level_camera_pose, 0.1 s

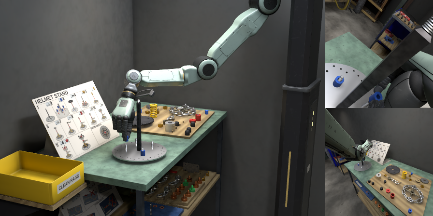R -158 673 1930, -1 100 -4, -33 -5 -94, 5, tips 19 38 148, 21 71 150, 8 53 76, -13 51 68. Camera 763, 0 27 96, 100 0 0
R460668733499600496467495406005t500500500i500500500m500500500r500500500

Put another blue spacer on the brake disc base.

R460671733499600495467495406000t501511497i502489497
